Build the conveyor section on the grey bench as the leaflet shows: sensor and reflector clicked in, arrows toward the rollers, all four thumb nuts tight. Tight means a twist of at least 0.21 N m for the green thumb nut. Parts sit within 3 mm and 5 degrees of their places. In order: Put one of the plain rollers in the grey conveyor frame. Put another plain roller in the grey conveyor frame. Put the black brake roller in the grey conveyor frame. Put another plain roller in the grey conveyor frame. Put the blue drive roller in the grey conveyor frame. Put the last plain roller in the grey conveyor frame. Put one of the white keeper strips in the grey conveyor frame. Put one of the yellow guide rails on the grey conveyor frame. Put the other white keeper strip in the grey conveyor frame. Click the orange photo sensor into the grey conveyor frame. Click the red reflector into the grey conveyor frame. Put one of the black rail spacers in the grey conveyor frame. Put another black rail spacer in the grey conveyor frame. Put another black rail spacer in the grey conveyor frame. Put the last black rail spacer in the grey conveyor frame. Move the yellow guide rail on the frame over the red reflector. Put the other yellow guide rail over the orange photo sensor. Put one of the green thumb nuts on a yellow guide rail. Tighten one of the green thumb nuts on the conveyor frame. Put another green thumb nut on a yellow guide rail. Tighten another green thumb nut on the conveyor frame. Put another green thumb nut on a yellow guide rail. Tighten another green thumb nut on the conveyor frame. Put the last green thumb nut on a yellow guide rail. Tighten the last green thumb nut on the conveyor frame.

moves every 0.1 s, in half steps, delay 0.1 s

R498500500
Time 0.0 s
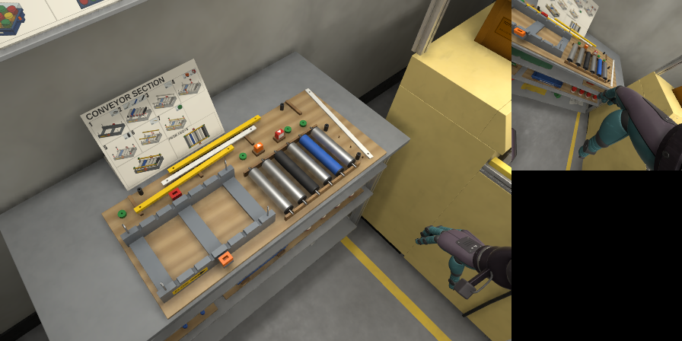C556 R603710327500600500462500592096t515488623i521606624m504606625r487607622l472604602e583597250

hold
Ri501500500r500489501l500498501
Ri502500500m501500500r500458494l502476507
Ri502500500m502500500r502437467l506446496
R500498498m502500500r503449447l507439468
Rr502477457l505461455
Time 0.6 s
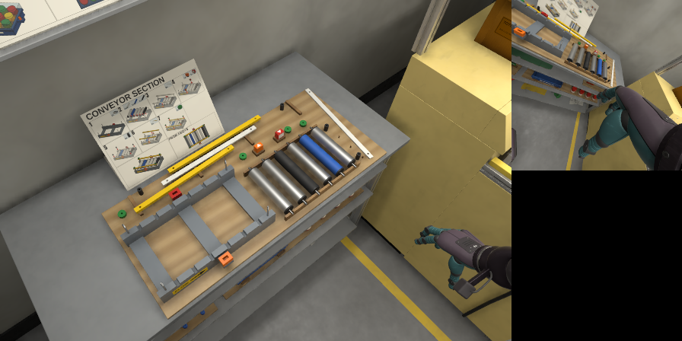C556 R603710327500600500462500592096t515488623i523605624m505606625r488562613l474577609e583597250

Rl501489465
Rr500500496l500500486
Rt500501500i501499500m500499500r500501495l500501493
Rt500505502i500495502m500497501l501501496
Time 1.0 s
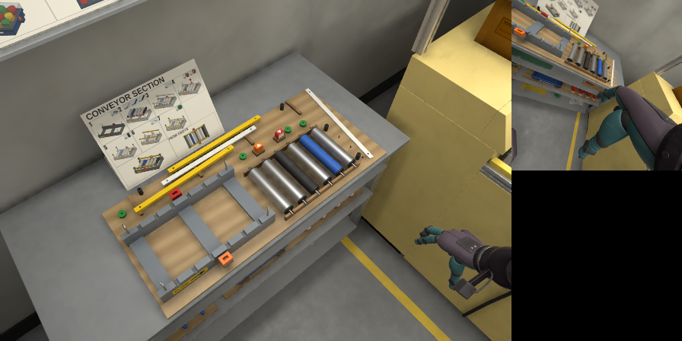C556 R603710327500600500462500592096t515488623i523606624m506606625r490539571l478538563e583597250

Rt500520504i500487503m500490501r500500496
Rt500510502i500494501m500497500r500500499
Rt500521502i500490501m500492500r500500497l500500498
Rt500491498i500506498m500502499r500501500l500500501
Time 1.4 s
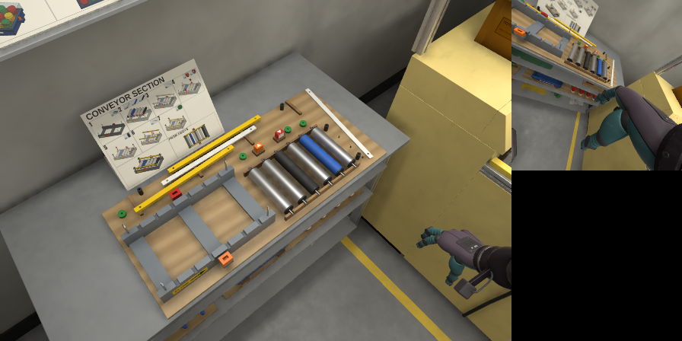C556 R603710327500600500462500592081t515502626i523595627m506599626r490540566l479539559e583597250

Ri500506499r500500501l500500501
hold
hold
hold
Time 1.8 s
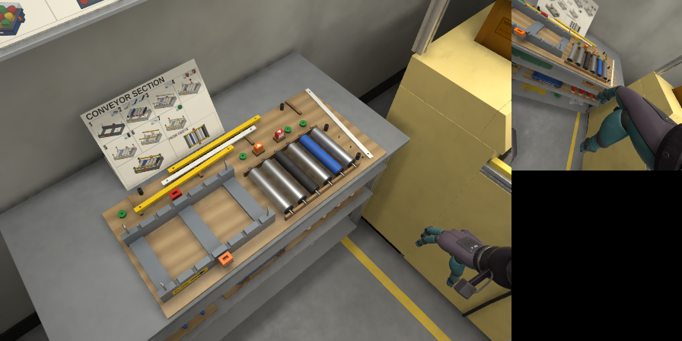C556 R603710327500600500462500592092t515494625i524601625m506601625r490540566l479539560e583597250

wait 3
R496498497
hold
hold
R498500500
hold
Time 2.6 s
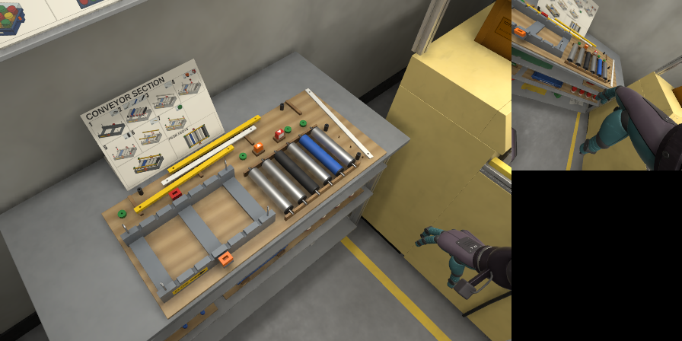C556 R603710327500600500462500592093t515493624i524601625m506601625r490540566l479539560e583597249

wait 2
B502498501
B506492504
B512483509
B519475513
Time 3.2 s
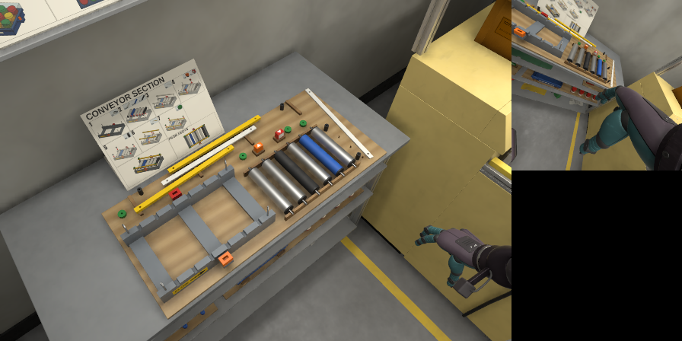C556 R603709328500600500461500592093t515493624i524601625m506601625r490540566l479539560e584597251

B525468517
B530461520
B535456523
B538452525
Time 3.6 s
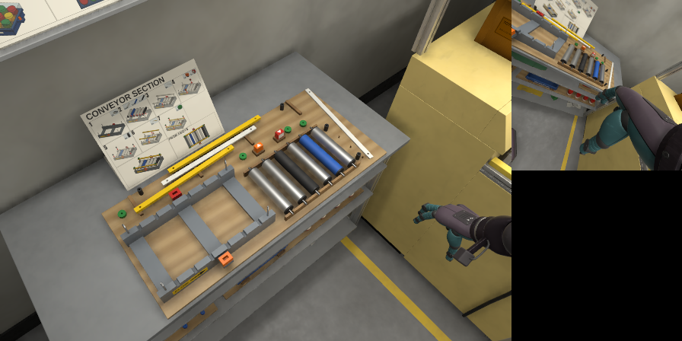C556 R606710345500600500457500590093t515493624i524601625m506601625r490540566l479539560e591597267

B540450527
B541448528
B542447528
B542448528
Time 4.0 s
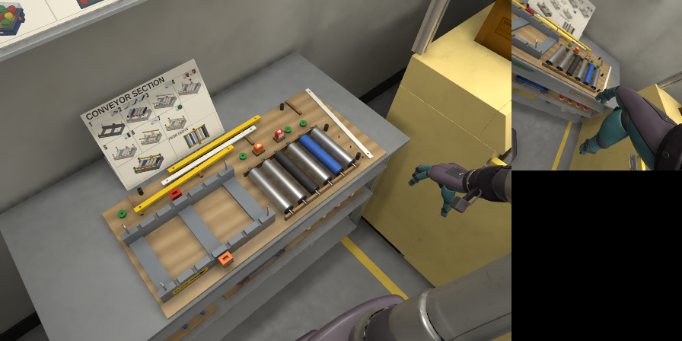C556 R610710374500600500450500586093t515493624i524601625m506601625r490540566l479539560e600597295

B540450527
B536453525
B532458522
B528464519
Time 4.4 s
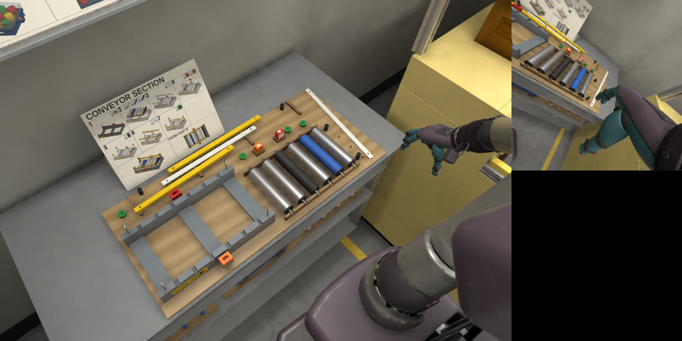C556 R611710404500600500443500582093t515493624i524601625m506601625r490540566l479539560e608597324

B523471516
B517478512
B511486507
B505494503
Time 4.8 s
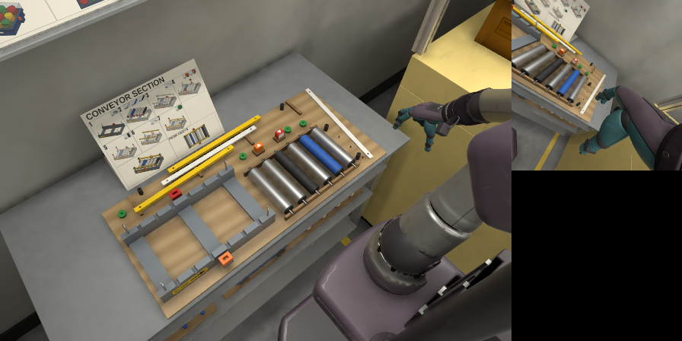C556 R610710421500600500439500579093t515493624i524601625m506601625r490540566l479539560e611596341

hold
hold
hold
R502500501
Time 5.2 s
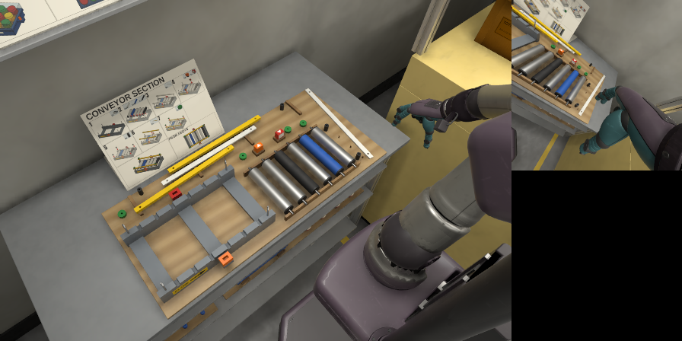C556 R610710422500600500438500579093t515493624i524601625m506601625r490540566l479539560e612596343

hold
hold
hold
hold
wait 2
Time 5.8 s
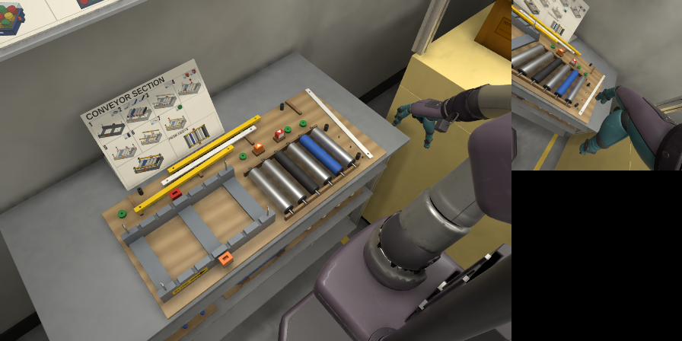C556 R610710423500600500438500579093t515493624i524601625m506601625r490540566l479539560e612597343

R498478499e477490496
R498454499500498500500t500502500m500499500e455480493
R490432498500486500500t500507501i500497500m500497500r500500499l500500499e439474494
R480426495498472499500t500503500i500496500m500496500l501500500e443478496
R463436494498462499500t500510502i500495501m500495501l500500499
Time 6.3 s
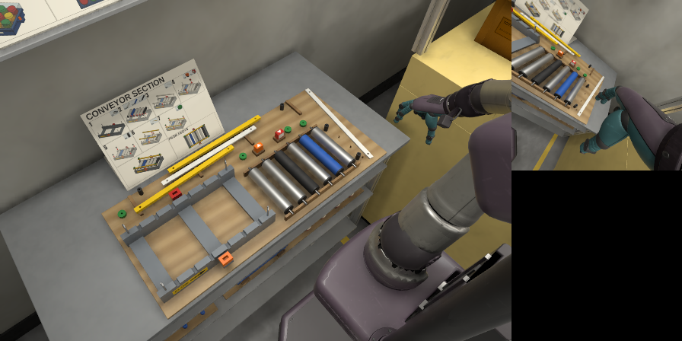C556 R610704423500600500437500578090t515495624i524600626m506600625r490540566l479539560e606594342

R448456494499456497500t500501500i500497500m500497500l501500500
R437478493499454497500t500508501i500497501m500496500l500500499
R431496493498454499500t500499499i500499499r500500501l500500501
R423512491498454499500t500503500i500499500m500497500r500501500l500500501
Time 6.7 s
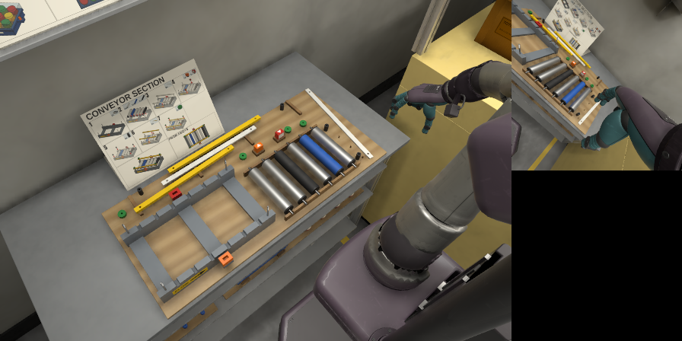C556 R603696422501600500421501562079t515501625i523595626m506595625r490540566l479539559e601592342

R416526490498454499500t501515500i500492500m500491499r500501498l500500498
R404540489499454497500t500501500i500499500m500498500r500501500l501500500
R398550488499454497500t500511499i500493500m500493499r500500498l500500498
R388560486499454497500t499493498i500500499m500501500r500499501l500500501
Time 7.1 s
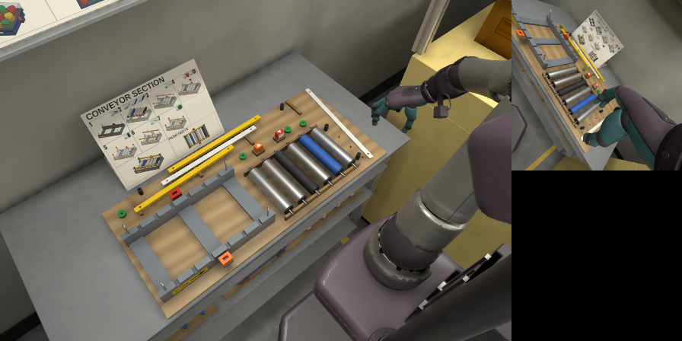C556 R590699421502600499408503540063t516511626i523589626m506588625r490541565l479539558e601593346

R381570485499454497500t500503499i500498500m500495500r500499500
R380576484499456497500t500494500m500501501r500500502
R377582485501458498500t500499500i500501500r500500501
R380584484501460498500i500497499m501500500
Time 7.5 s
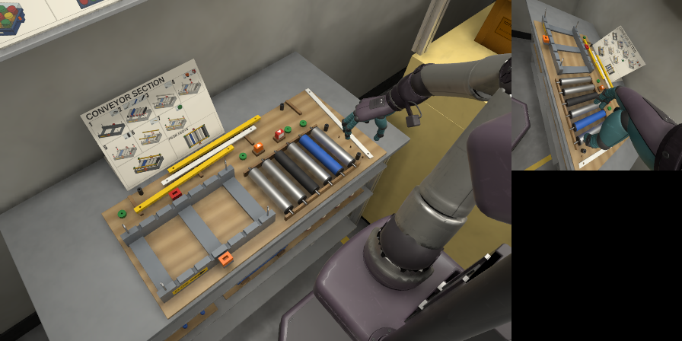C556 R572710419504600499401504516063t515509624i523588626m506586625r490540565l478539559e603597355

R378584484501458498500t500502500m500497500
R380584484501456498500i500496500m500497500
R380586484501456498500t500508500i500497501m500496500r500500499
R380586484501456498500t500503500i500496500r499500500
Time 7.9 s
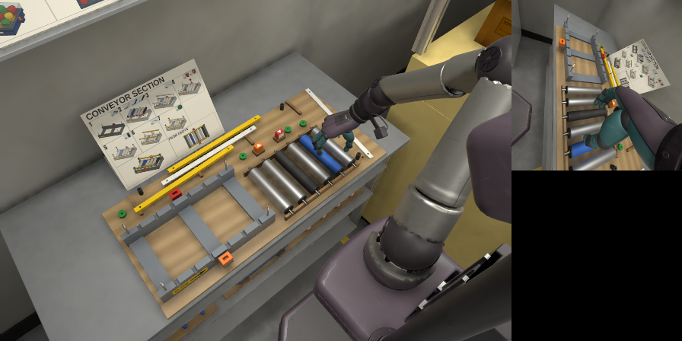C556 R553724417506600500400506492061t515509625i523585625m506584625r490540566l478539559e602604370

R380586484503456499500t500509499i500494500m500495499r500500499l501500499
R380586484503456499500t500501500i500497500m500497500r500500501l501500500
R380586483503456499500t500509499i500496500m500495499r500500499l500500499
R382588483503458499500t500499500i500499500m500500501r500500501l500500501
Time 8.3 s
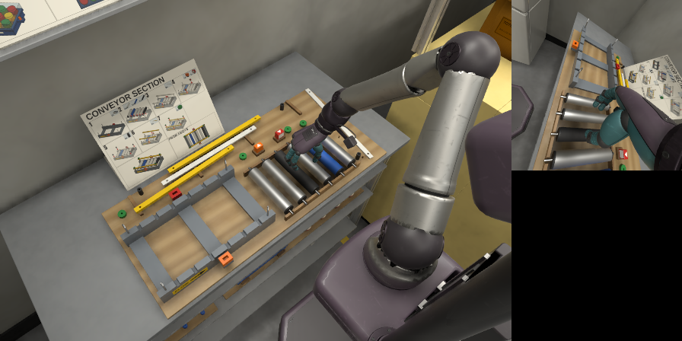C556 R533738415507600502405507468048t515516624i523579625m506580625r490540565l479539559e593615387

R388588484501458498500t500508499i500495499m500496499r500500499l500500499
R406582485501462498500t500499500i500499500m500500501r500500501l500500501
R426572488503466499500t500506500i500497500m500497500r500500499l500500499
R454552490503474499500t500496501i500501501m500500501r500500501l500500501
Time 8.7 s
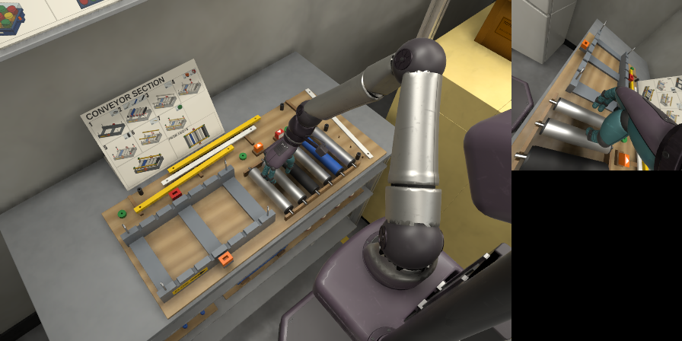C556 R515752413507600504415508447040t515521624i523576625m506577625r490540565l479539559e579629399

R477534494502484501500
R491522496i500501500
R498518499t500498500
R501514498
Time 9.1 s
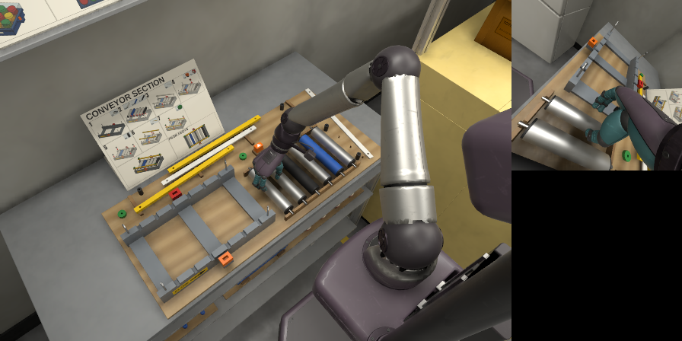C556 R509759412507600505422509438044t515518625i523577626m506577626r490540566l478539560e572636403

hold
hold
hold
hold
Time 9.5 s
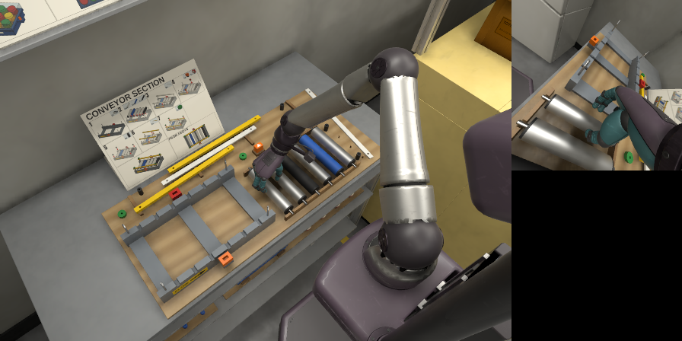C556 R509761412507600505422509438045t515517625i523577625m506577626r490540566l478539560e572637404

hold
hold
R503498499
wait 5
R503516499
R502534501
R504544502
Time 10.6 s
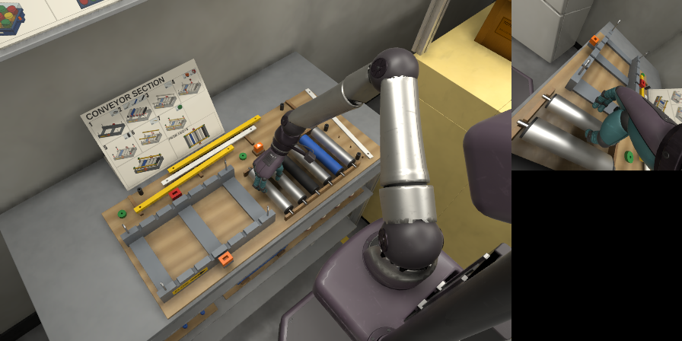C556 R510762412507600505422509438045t515517625i523577625m506577626r490540566l478539560e573637404

R503542499
R503536499
R503532497
R503522499
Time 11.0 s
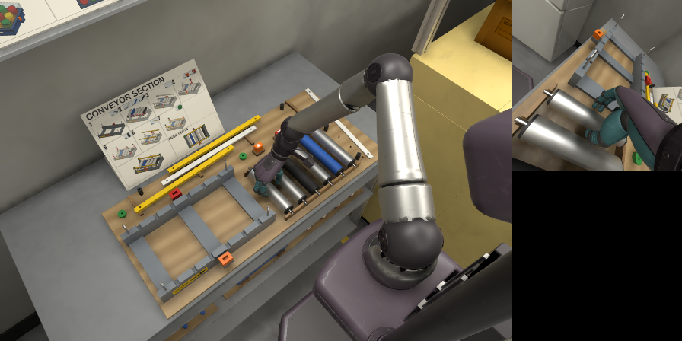C556 R510769412507600505422508438045t515517625i523577625m506577626r490540566l478539560e572643406

hold
R501504498
Rt500506500i500495500m500494500
hold
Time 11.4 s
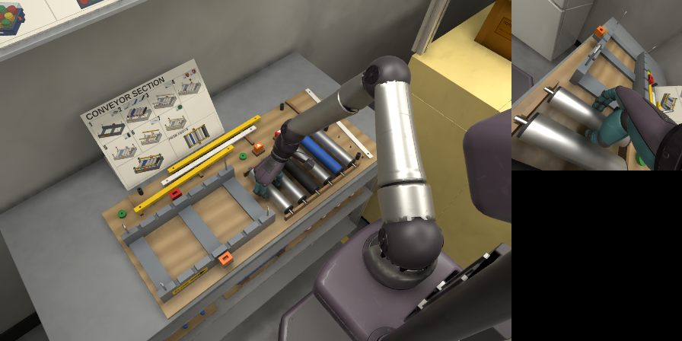C556 R510771412507600505422509438044t515517625i523576625m506576626r490540566l478539560e572645407

Ri500495500m500494500
Rt500501500i500499500m500500499
Rt501516496i499492498m500491497r500500498l501500499
Rt503533489i499484496m499484494r500500497l501500497
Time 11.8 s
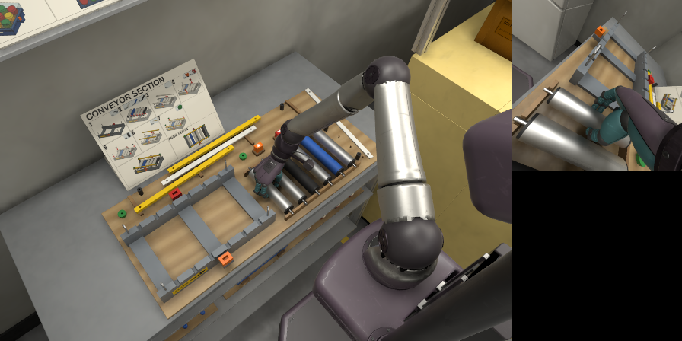C556 R510771412507600505422509438037t515521625i523573626m506573626r490540566l478539560e572645407

Rt505543481i498478493m499477491
Rr500500497l501500497
Ri497477493m499477491r500500497l501501497
Rt504539483i498478493m499478491
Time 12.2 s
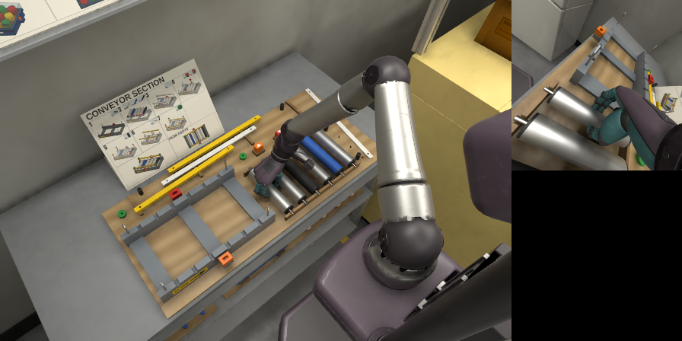C556 R510771412507600505422509438032t515524624i524571625m506571625r490540562l479539556e572645407

Rt504536485i498480494m499480492r500500497l500500498
Rt504532489i499483496m500482494l500500498
Rt503527491i498485496m500485495r500501497l500500498
R501496498t502523493i499488497m500487496l500501498
R501478498t502520495i499489498m499488497r500501498
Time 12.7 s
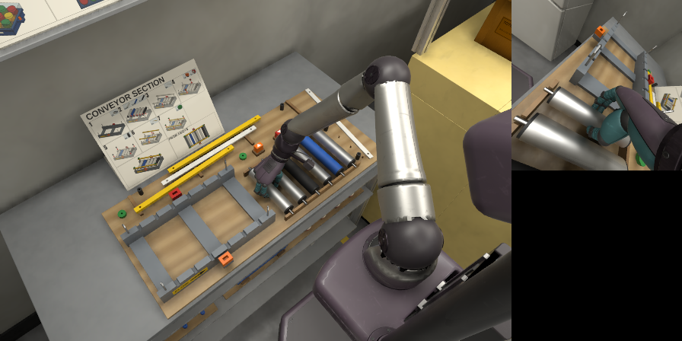C556 R510771412507600505422509438033t515524624i524571625m506571625r490540559l479540553e572645407

R501456498t501519495r500501498l500501499
R501428498t502522494i499488497m499488496l500501499e502442477
R497406497r499501499
R489384491t502523493r499502499
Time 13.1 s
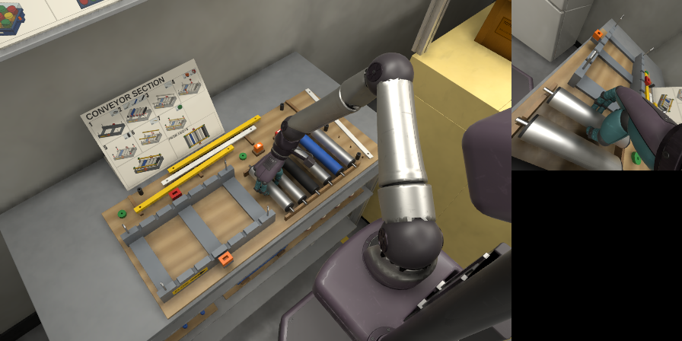C556 R510766412507600505422509438033t515523624i524571625m506571626r490541556l478541551e572641406

R479370484t502526492m500488495
R460372468t502528491i498488497m500487495
R441386455t503529491i498486497m500486495
R416422438t503530490i498486496
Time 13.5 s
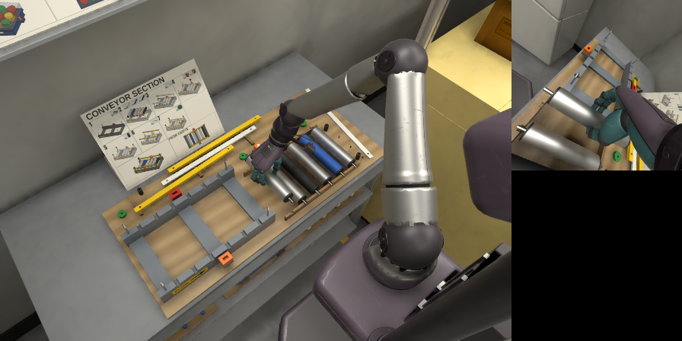C556 R507747411506600506422509438033t515523624i524571625m506571625r490543556l478542551e572627398

R397456427m499485495
R384488416m499486495
R379506414t503529491
R380518412
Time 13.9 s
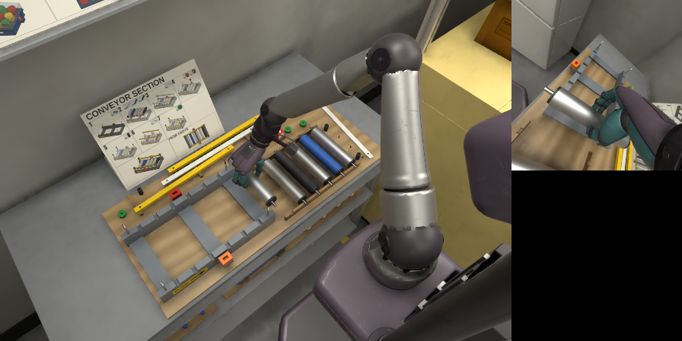C556 R492738400507600505422509438033t515523624i523571625m506571625r490543556l478542551e564620393

R380522412t502528491i499487497
R381524410e392526477
R380524412t502527492m500487496e389528469
R380524412
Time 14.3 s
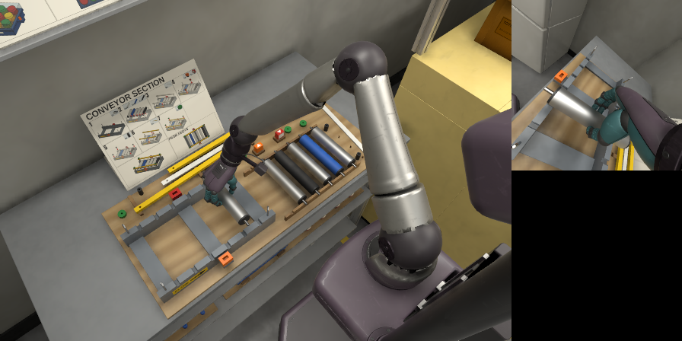C556 R472741386507600505422509438033t515523624i523571625m506571625r490543556l478542551e548624391

R380524412
R380524412t502525492i499488497
R380526412t502525493m500488496
R380528412t502524493
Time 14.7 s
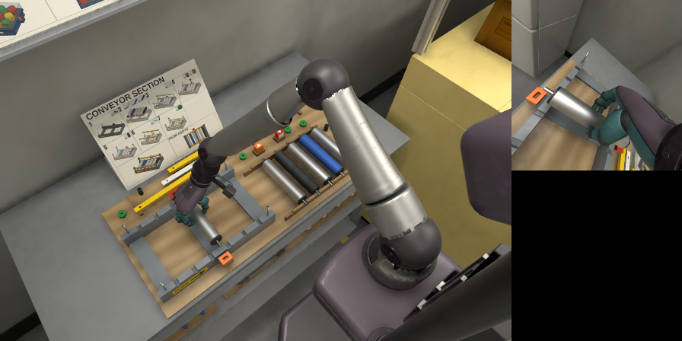C556 R453746373507600505422509438033t515523624i523571625m506571626r490543556l478542551e530629384

R383530415
R393530420
R408530432
R437530451
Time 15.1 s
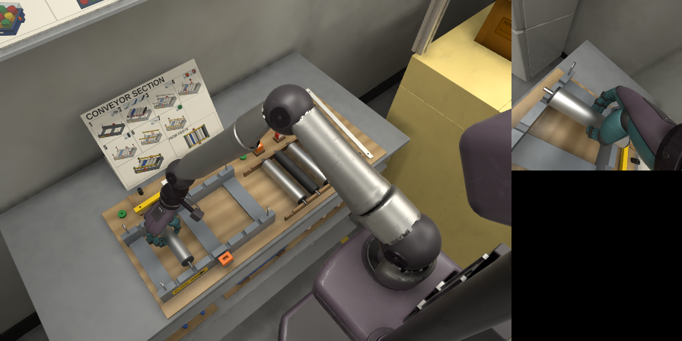C556 R433751359507600505422509438033t515523624i523571625m507571626r490543556l478542551e514637375

R462528472
R484520486
hold
hold
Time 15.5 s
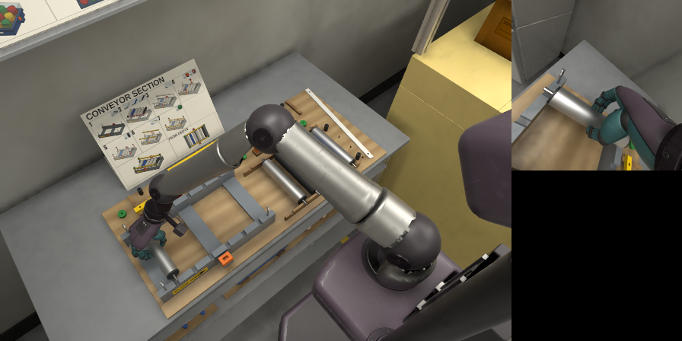C556 R425756353507600505422509438033t515523624i523571625m507571626r490543556l478542551e507644370

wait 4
R504496502
hold
hold
R504494500
hold
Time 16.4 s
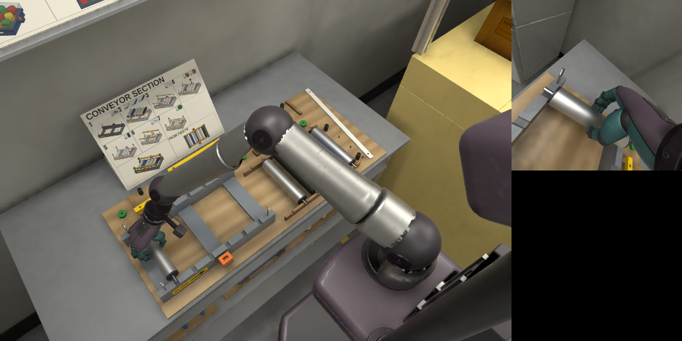C556 R424757353507600506422509438033t515523624i523571625m507571626r490543556l478542551e507644370

R504496500
hold
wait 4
R503506499502500501500
R501514498504500502500
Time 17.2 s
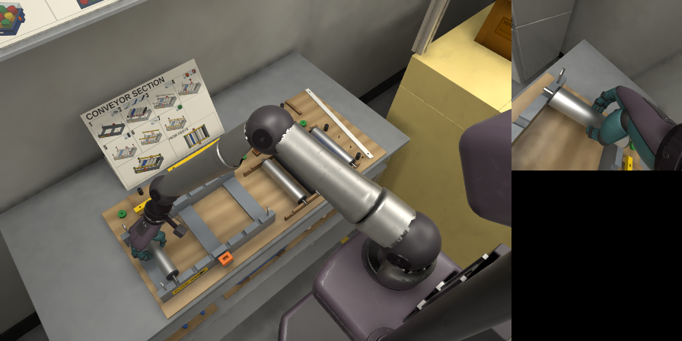C556 R425757353507600506422509438033t515523624i523571625m507571626r490543556l478542551e507644370

R502522496
R502524496
R503524499501500503500
R503522499
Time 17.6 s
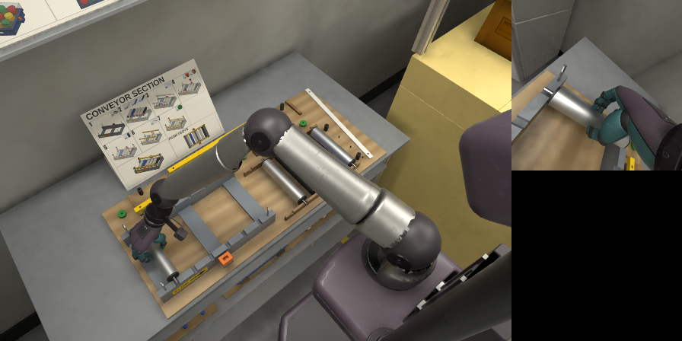C556 R424760353506600507422509438033t515523624i523571625m507571626r490543556l478542551e506646370

R504514500
hold
hold
hold
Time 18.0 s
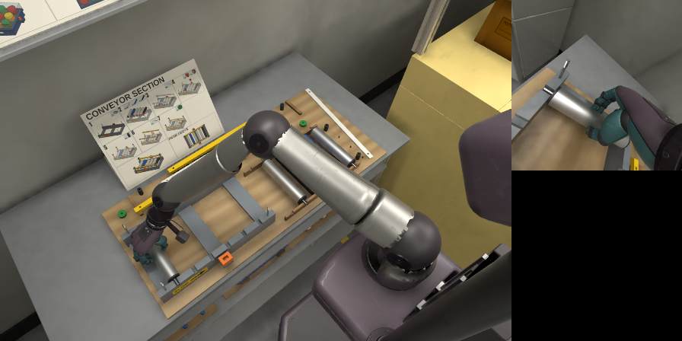C556 R424763353505600507422509438033t515523624i523571625m507571626r490543556l478542551e506648371

hold
R502498501t501513497i500494499m499494498
Rt500499500i500499500m500499500
Rt500498500i500502500m500502500
R503500499t500496500i500504500m500504500
Ri500504500m500504500
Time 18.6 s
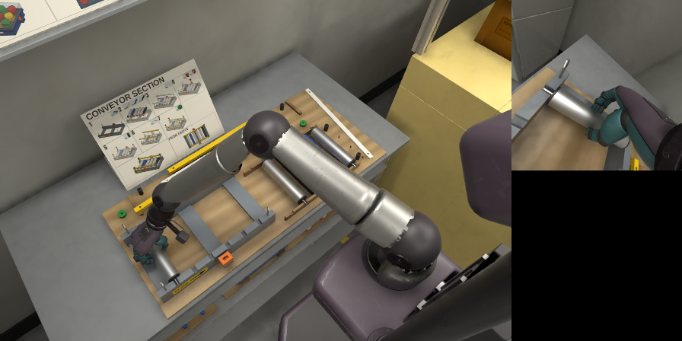C556 R424763353505600507422509438037t515520625i524572625m507572626r490543556l478542551e506649371

Ri500502500
Rm500501500r500499504l500499503
Ri500499500m500499500
R503494499t500501500r500498507l501498506
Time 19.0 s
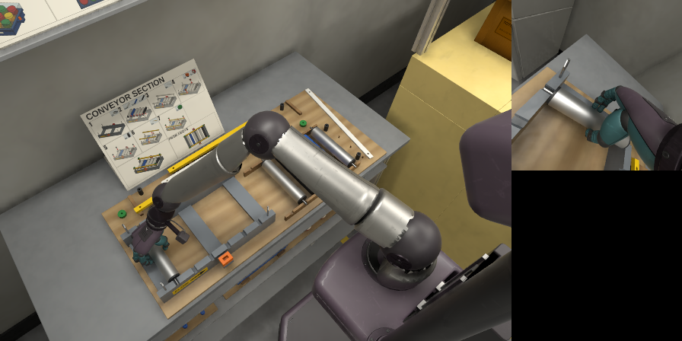C556 R424763353505600507422509438042t515518624i524575625m507576626r490542558l478541553e506649371

R503478499m500499499
R504462502r500501503l500500503
R514456508r500500502l500500502
R529460518i500501500r500500502
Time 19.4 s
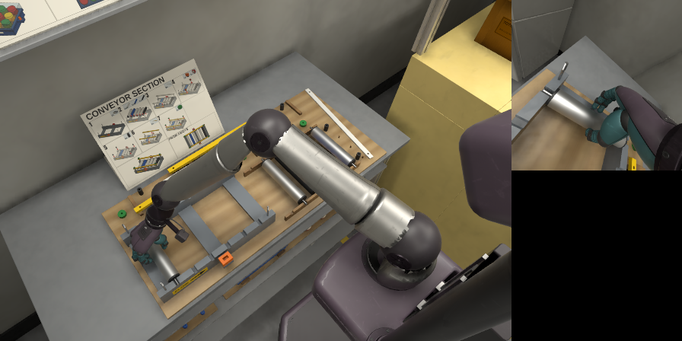C556 R424760353505600507422509438040t515519624i524574625m507574625r490541563l478540558e506647371

R556470537
R581478555l501500501
R604486572498500499500r500499501e570462558
R615490581t500499500m500501500e580466565
